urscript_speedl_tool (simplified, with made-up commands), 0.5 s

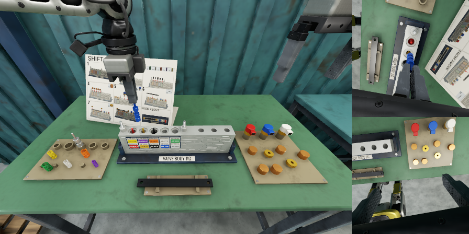R 263 107 263, 0 100 0, 99 0 14, 110. L -120 203 327, -1 100 0, -1 0 100, 5. Base. Head -8 40. Camera 440, 0 64 77, 100 0 0

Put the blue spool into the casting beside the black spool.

right: speedl(in_tool([0.000, 0.000, 0.000, 0.00, 0.00, 0.00]), a=5)
right: rq_move(0)
left: speedl(in_tool([-0.143, -0.007, 0.056, 0.00, 0.00, 0.00]), a=5)
left: rq_move(255)
set_base([0.000, 0.000, 0.000])
set_head([0.00, 0.00])
